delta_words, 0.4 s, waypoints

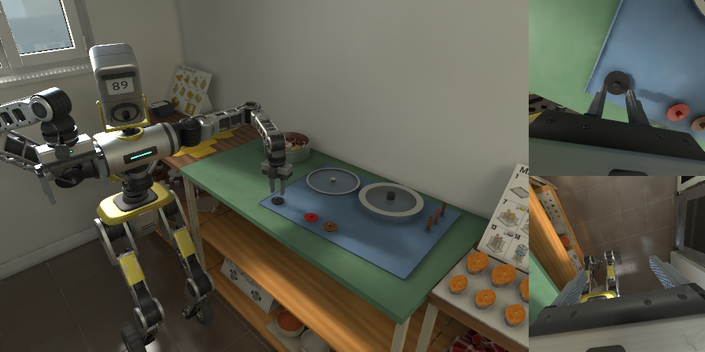R -459 439 744, 0 100 0, -77 0 -64, 110. L 25 758 1226, 0 100 1, 86 0 -51, 34. Base. Camera 1641, -2 49 87, 100 4 0

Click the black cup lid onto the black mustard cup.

R right 0 L right 1 down 31 tipaway 0
